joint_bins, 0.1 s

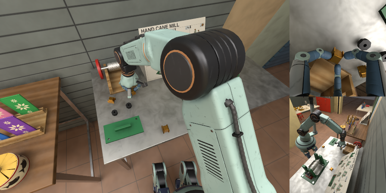R joints -28 31 83 -7 55 -87, 488 264 33, 0 1 -100, -47 88 1, 34, tips 0 -26 133, 21 13 132, -21 12 132. Torso joints 115. Base. Camera 64 207 593, 57 -3 -82, -5 -100 0

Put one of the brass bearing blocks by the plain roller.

132 120 132 129 132 124 35 128 128 128 128 128 128 128 128 128 128 128 128 128
